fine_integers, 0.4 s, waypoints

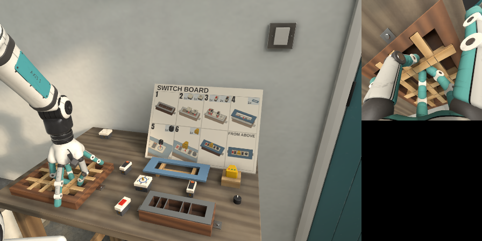R 437 -8 30, 0 0 -100, 33 94 0, 22, tips 0 -21 147, 103 -33 137, 9 16 145, -9 16 145, -104 -34 137. Base. Camera -176 -328 497, 91 -5 -40, -6 -100 -2
43696,-780,2973,5312,30960,21,2237,0,-2096,14735,10327,-3330,13701,940,1565,14473,-943,1573,14450,-10354,-3352,13737,0,0,0

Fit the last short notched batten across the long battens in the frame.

43755,-781,5367,5315,30972,15,3314,0,-2075,14723,10321,-3317,13710,1638,2060,14726,-1544,2091,14755,-10454,-3454,13637,-4,3,0
